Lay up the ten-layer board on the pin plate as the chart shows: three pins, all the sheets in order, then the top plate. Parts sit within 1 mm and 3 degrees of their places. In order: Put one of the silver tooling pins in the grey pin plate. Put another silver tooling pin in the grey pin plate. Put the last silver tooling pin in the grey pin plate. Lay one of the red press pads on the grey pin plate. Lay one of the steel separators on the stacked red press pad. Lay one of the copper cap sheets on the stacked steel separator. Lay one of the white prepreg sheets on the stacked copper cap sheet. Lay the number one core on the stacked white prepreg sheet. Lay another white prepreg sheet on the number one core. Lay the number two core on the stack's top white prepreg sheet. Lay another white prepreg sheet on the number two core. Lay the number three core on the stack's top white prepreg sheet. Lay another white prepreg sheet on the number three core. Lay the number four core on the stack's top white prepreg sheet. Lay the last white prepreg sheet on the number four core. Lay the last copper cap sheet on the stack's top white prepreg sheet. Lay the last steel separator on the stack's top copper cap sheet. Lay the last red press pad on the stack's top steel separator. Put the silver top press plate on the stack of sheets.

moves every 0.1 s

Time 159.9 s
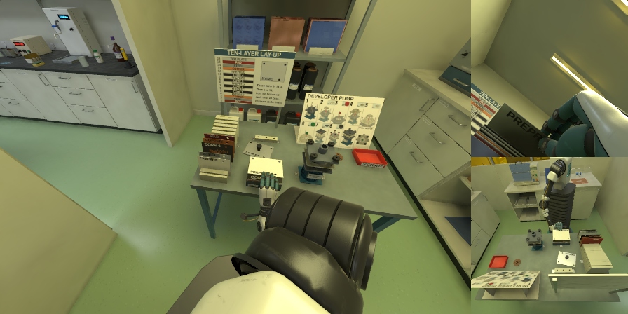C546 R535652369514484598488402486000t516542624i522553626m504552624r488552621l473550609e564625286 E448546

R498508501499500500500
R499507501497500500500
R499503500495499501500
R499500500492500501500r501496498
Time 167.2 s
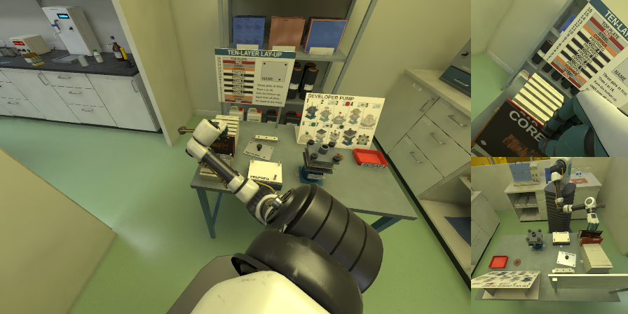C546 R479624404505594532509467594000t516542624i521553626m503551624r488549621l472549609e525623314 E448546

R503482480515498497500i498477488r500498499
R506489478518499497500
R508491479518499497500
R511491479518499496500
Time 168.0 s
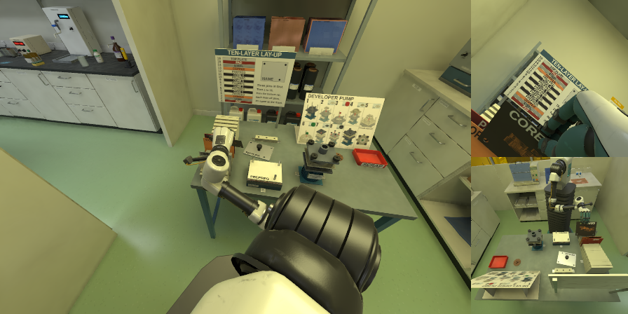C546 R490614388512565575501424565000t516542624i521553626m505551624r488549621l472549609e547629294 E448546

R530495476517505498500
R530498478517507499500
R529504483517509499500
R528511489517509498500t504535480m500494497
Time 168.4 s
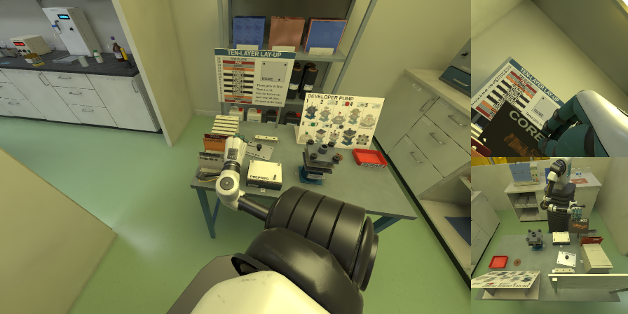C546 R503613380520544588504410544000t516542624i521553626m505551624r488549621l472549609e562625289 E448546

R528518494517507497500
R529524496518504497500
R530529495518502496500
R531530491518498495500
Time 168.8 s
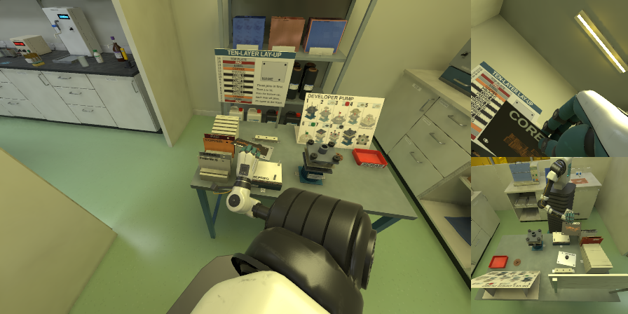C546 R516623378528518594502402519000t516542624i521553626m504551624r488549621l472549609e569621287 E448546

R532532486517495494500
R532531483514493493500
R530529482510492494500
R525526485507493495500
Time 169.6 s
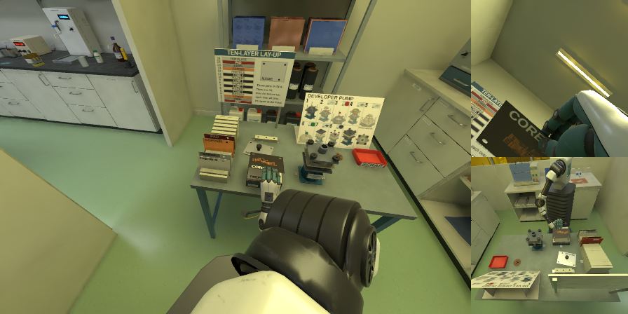C546 R535643369513491599488401493000t516542624i521553626m504551624r487550621l472549609e574618284 E448546

Rr501497499
hold
hold
hold
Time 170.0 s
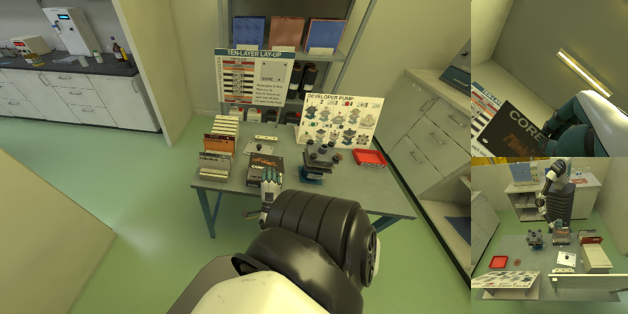C546 R535643369513491599488401493000t516542624i521553626m504551624r488549621l472549609e574618284 E448546

R497499501
hold
hold
hold
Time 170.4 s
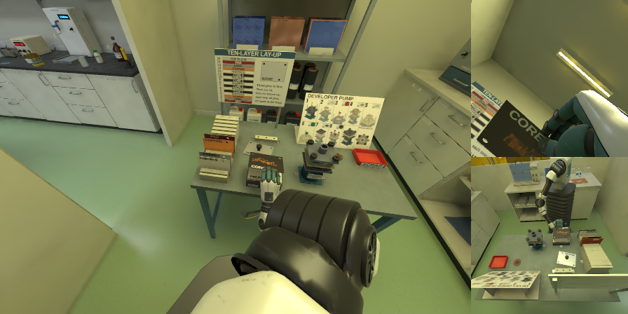C546 R535643369513491599488401493000t516542624i521553626m504551624r488549621l472549609e574618284 E448546

R499508499503500496500
R500517500506500492500
R500515500504500494500i498476488m500495498r500498499
R499509500
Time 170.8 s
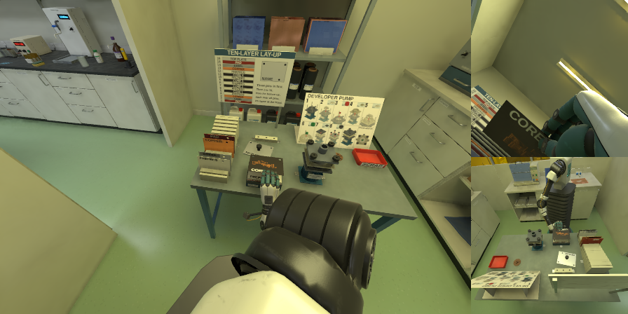C546 R535648369512485598481403488000t516542624i521553626m504551624r488550621l472549609e569621285 E448546

R498506500500500499500
R498506500
R499508499
R499508500499499500500
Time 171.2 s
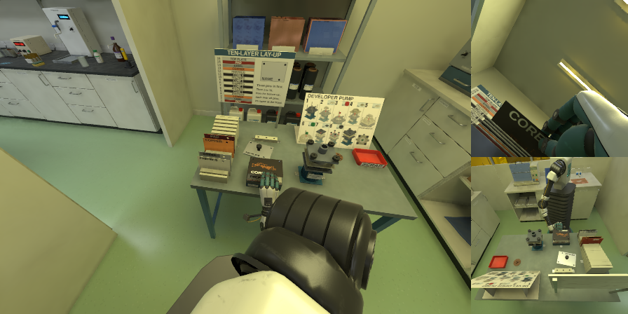C546 R535652369512485598480403487000t516542624i521553626m504551624r488550622l472549609e566623286 E448546

R499507500
R499505500498500500500
R499502501495500501500
R499499501492500502500
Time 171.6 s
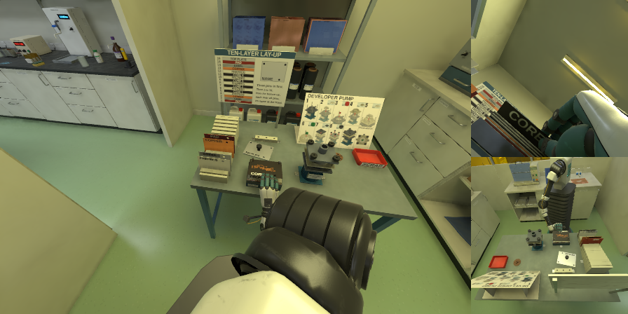C546 R535655369511491599482402493000t516542624i521553626m504551624r488550622l472549609e566624285 E448546

R499498500491500502500
R498498499491501503500
R498498499491501504500
R498498500491501504500
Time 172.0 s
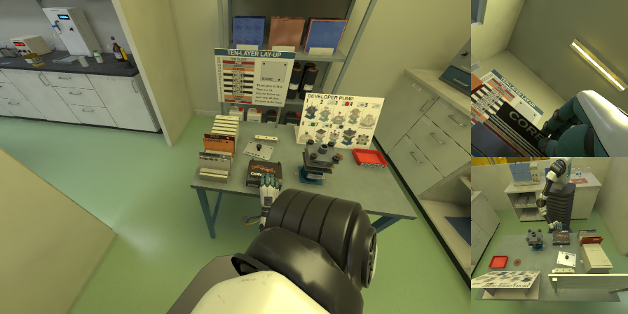C546 R535655369512505599487401507000t516542624i521553626m504551624r488550621l472549609e571621282 E448546

R498498500494501503500
R499498500498500501500
hold
hold
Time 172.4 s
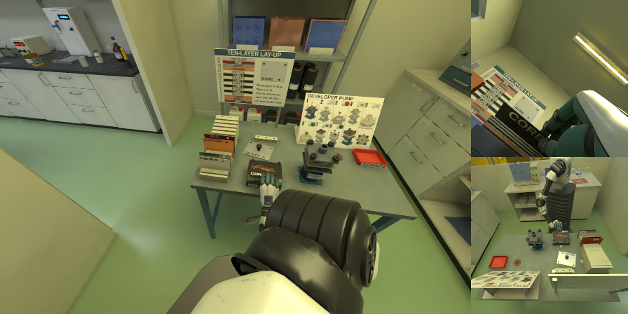C546 R535655369512509599489401510000t516542624i521552626m504551624r488550621l472549609e573620281 E448546

hold
Rt502527487i498481491m501496498r500498499
Rt500510497i499493498m500499500r500499500
Rt500499500i500501500m500501500r500501500l500501500
Rt500498500i500503500m499503500r500504500l500504500
Rt500497500i500504500m500504500r500505500l499505500
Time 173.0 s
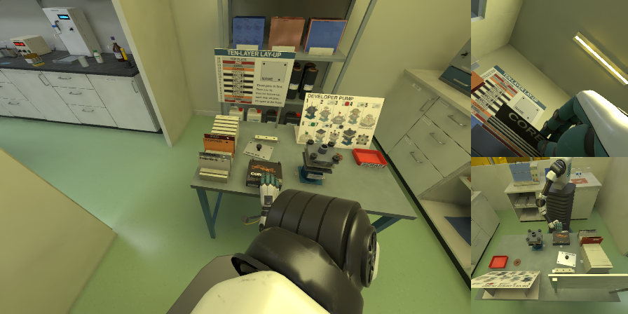C546 R535655369512509599489401510000t516539624i521554626m504553625r487551621l472550609e573620281 E448546

Rl500504500
Rt500499499i500502500m500502500
hold
Rt500499500
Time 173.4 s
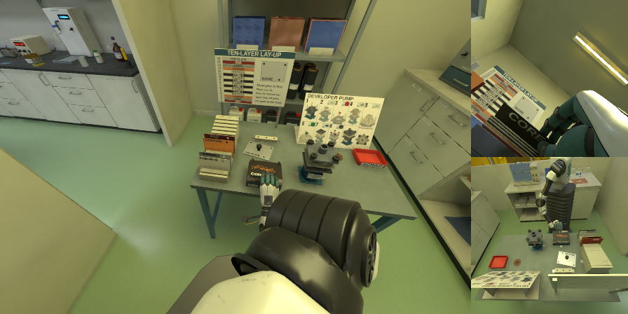C546 R535655369512509599489401510004t516538623i521557626m503556625r487555622l472554609e573620281 E448546

Rt500498500
R498499496
R495499479
R491497462499501500500
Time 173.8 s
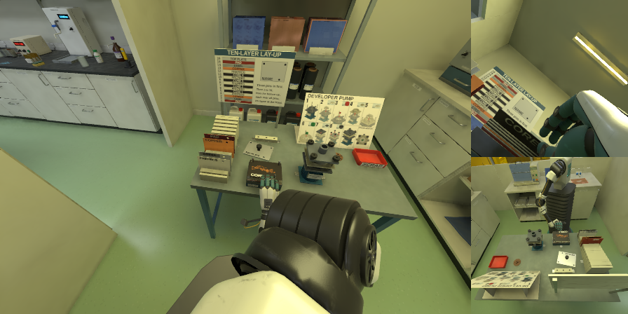C546 R534655363513509599489401511006t516536624i521557626m503556625r487555622l472554609e573620278 E448546

R486486466496502501500
R481475481492504503500t500501500i500501499m500501500r500503500l500506500
R470472501488505505500t500500501
R461474515485505506500i500501500m501502501r500503500
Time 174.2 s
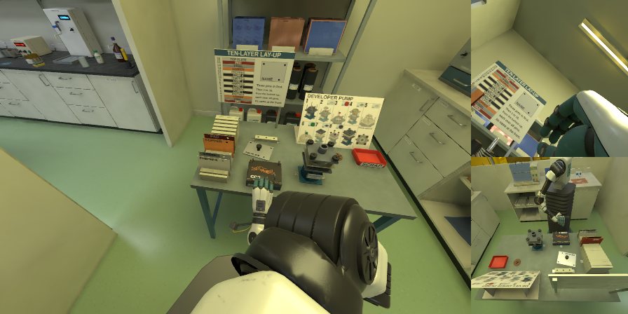C546 R524646358518524595496403525007t516536624i521558625m503557625r487557622l472559609e575619270 E448546

R456476523484504506500
R455477526484503505500
R455478527484503506500
R457479527484502506500
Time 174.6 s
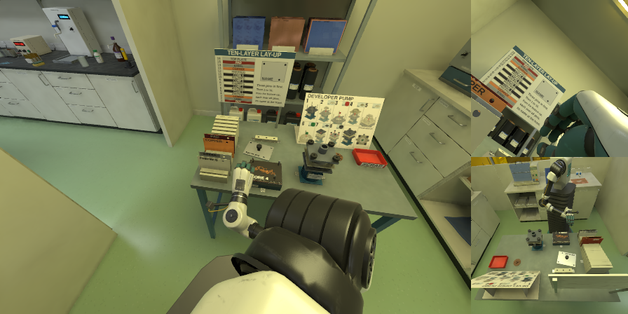C546 R506638369519548586506412548008t515536625i521558626m504558625r487558622l472560609e564627272 E448546

R456480528483501506500
R457482528483501506500
R458484527483500506500
R459487525483499505500
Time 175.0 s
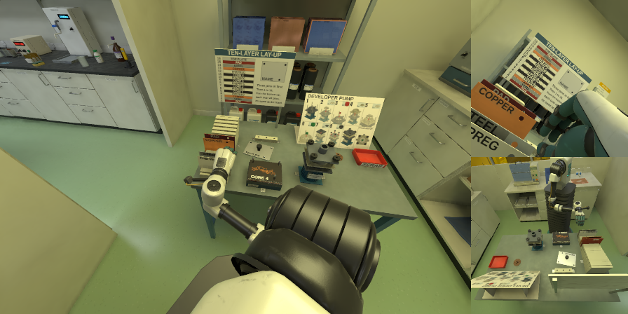C546 R488632380514569570513428568008t515536625i521558626m504558625r487558622l472560609e542634280 E448546

R463492522483499505500
R467497519482498505500
R477507513483498503500
R487516507486499502500
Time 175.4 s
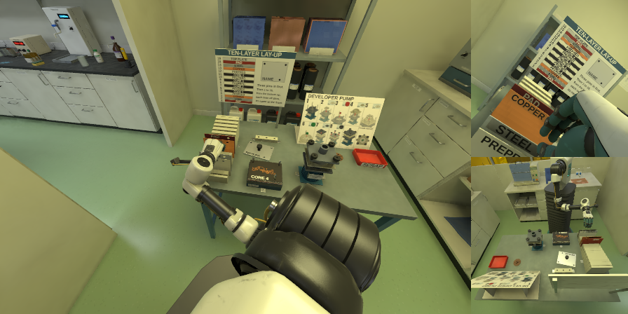C546 R476634387509586551515448584008t515536625i521558626m504558625r487558622l472560609e524634289 E448546

R494518502
R498515499498500500500
R500511498
R500508499
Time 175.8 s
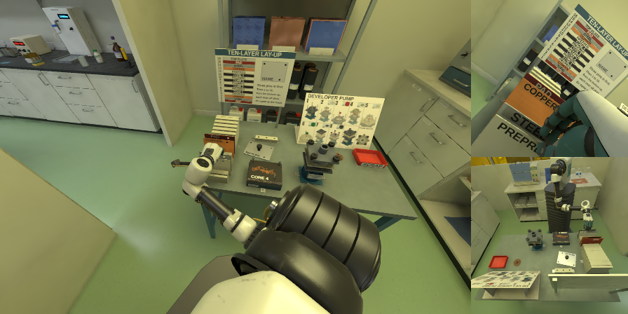C546 R475641387508588547515452586008t515536625i521558626m504558625r487558622l472560609e523634290 E448546

R500507499
R500506499
R500504499
R500502499
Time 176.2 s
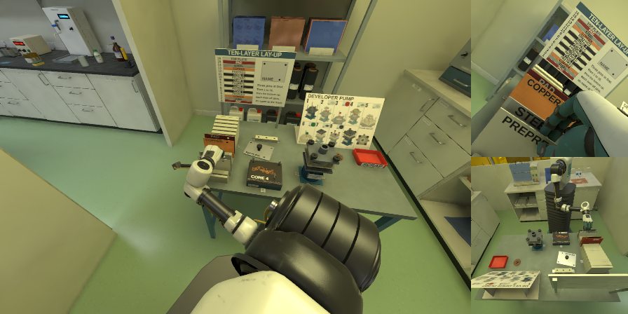C546 R475643387508588547515452586008t515536625i521558626m504558625r487558622l472560609e523634289 E448546

hold
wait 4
R500499498
hold
hold
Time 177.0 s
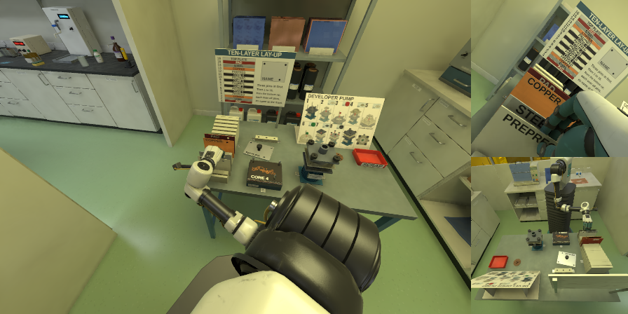C546 R476644387508588547515452586008t515536625i521558626m504558625r487558622l472560609e524634288 E448546

hold
Rt500506500i500494500m500495500r500495500l500495500
hold
Rt500506500i500493500m500494500r500495500l500495500
Rt500508497i499495498m500498499r500498499l501494500
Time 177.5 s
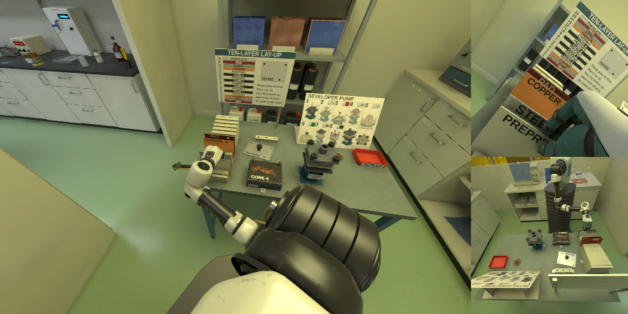C546 R475644387508588547515452586000t515538626i521554626m504554626r487555622l472555609e524634288 E448546

Rt502523490i499488495m500495497r501496498
Rt504536481i498482491m500492495r501494498
R500495500499499501500t505538478i498480490m500491494r501494497
R500490501497499501500t505537479i497480490m501490495l500499500
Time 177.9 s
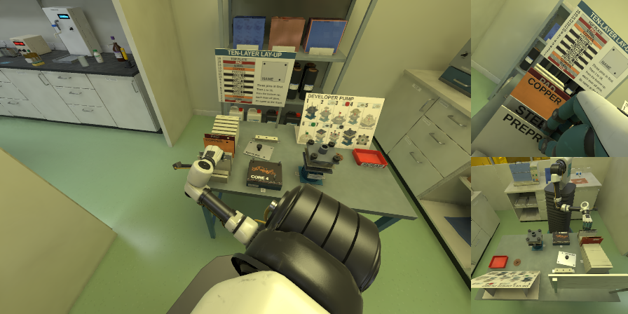C546 R476643387507589546515454587000t515541624i522552625m503553625r487555622l473551609e524634289 E448546

R500485501494499501500m501490495r501493497
R500483501491498501500r501494497l500499500
R500481502489497501500i497479490
R500479501489497501500
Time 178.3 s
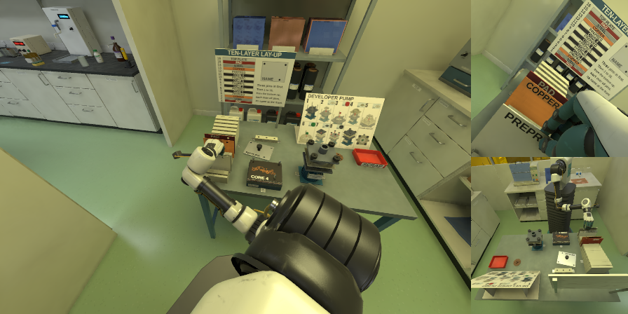C546 R476637387504594533512467594000t515542624i522552626m503553625r487554621l473549609e524632295 E448546

R502475498492496500500
R506471492497496499500
R512469486504496498500i497478489r501497499
R519469481512497497500
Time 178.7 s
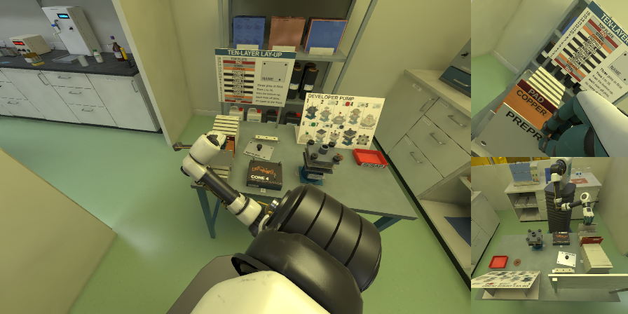C546 R480625383504594533506466594000t516542624i522553626m503552625r488552620l473549609e526630300 E448546

R524474477517498496500
R526480476518499496500
R527485476518499496500
R527489476518499497500
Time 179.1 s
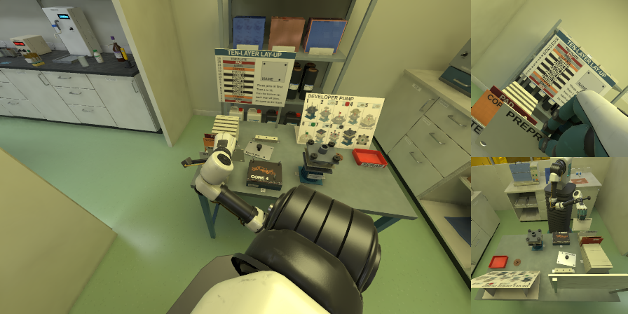C546 R491617375508582557502443582000t516542624i521553626m503552625r488552621l473549609e541632290 E448546

R526492477518499497500
R525494480518500496500
R522497486518501497500
R518500493518502497500
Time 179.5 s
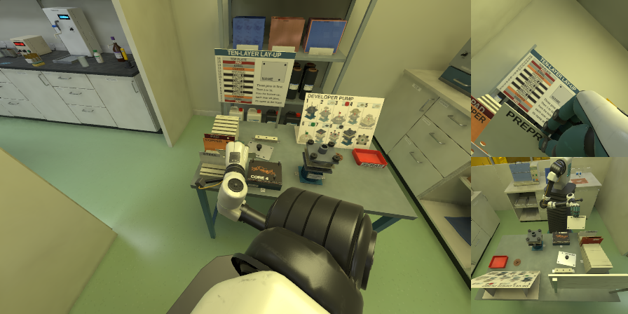C546 R502614368512563577499423564000t516542624i521553626m503552625r488552621l473549609e562627280 E448546

R517505499518502497500
R517511502518502497500i498477488r500499500
R519516502518501497500
R521518501518500497500
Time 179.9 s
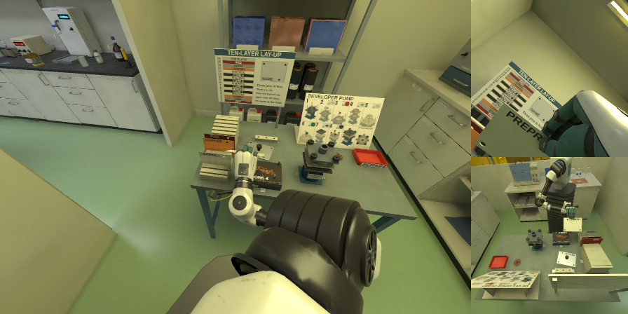C546 R511619369516540590496409541000t515542624i520552626m503552625r488552621l473549609e575618282 E448546

R523520500518500497500
R525522501518499496500
R527524501518499496500
R528526500518499497500
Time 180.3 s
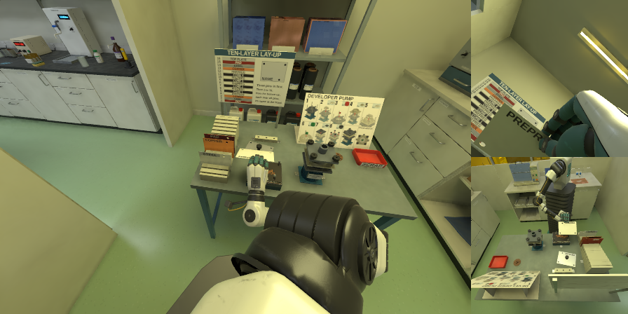C546 R522628370516512598491401514000t515542624i520552626m503552625r488552621l473549609e580613284 E448546

R528528499516498497500
R527529498513497497500
R522527498510498497500
R515523498507499498500
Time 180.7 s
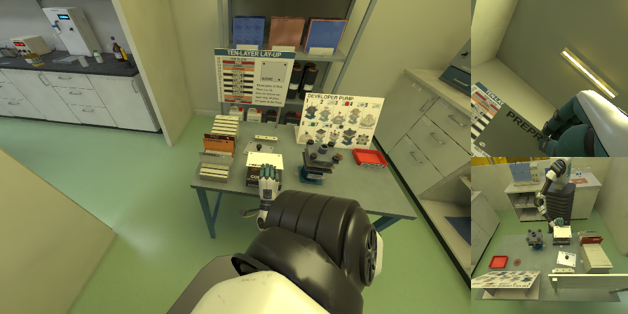C546 R533640369512493599486401495000t515542624i520552626m503552625r488552621l473549609e577616284 E448546

R508515499
R503506499501500500500
R500500500500500500500
hold
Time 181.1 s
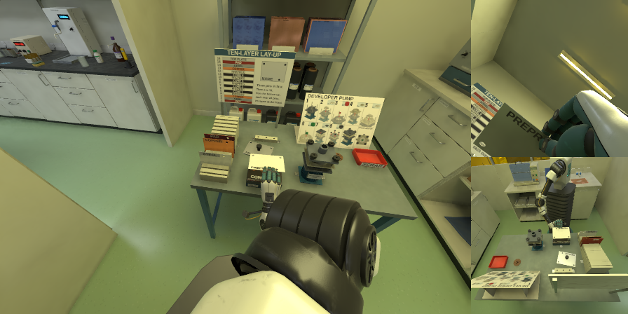C546 R535643369512491599486401493000t515542624i520552626m503552625r488552621l473549609e575618284 E448546

hold
R498499500
R498500500501500500500
R499508500505501501500
R499516499508502501500
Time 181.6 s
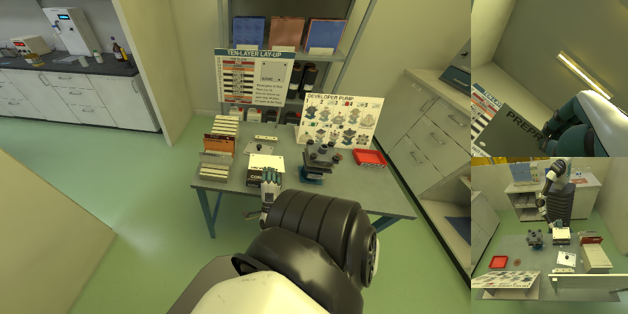C546 R535644369512488599487401490000t515542624i520552626m503552625r488552621l473549609e572620285 E448546

R498515499506501501500
R498509500
R499506500
R499506499
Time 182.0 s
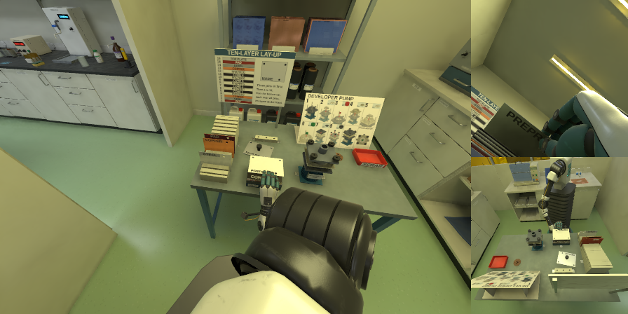C546 R535650368513483598488402485000t515542624i520552626m503552625r488552621l473549609e565624286 E448546

R499507500
R498508500
R498507500498500500500
R499504500496500500500
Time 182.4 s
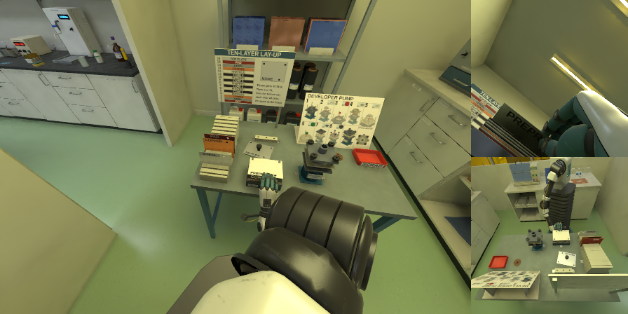C546 R535654369513484598488402486000t515542624i520552626m503552625r488552621l473549609e562625286 E448546

R500500500495500501500
R499498500493500501500
R499497500491500501500
R498497500489500502500
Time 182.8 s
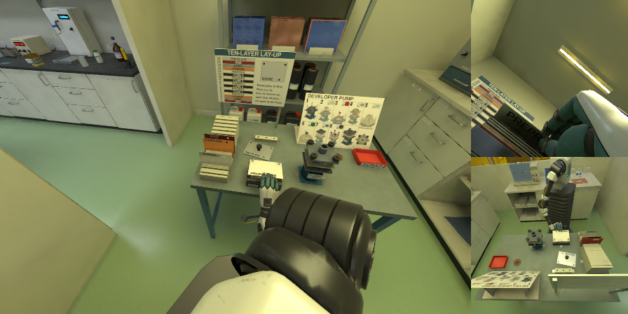C546 R535654369514495599489401496000t515542624i520552626m503552625r488552621l473549609e567624283 E448546

R498498499489500502500
R498498499491500502500
R499499500495500501500
R499499500498500500500
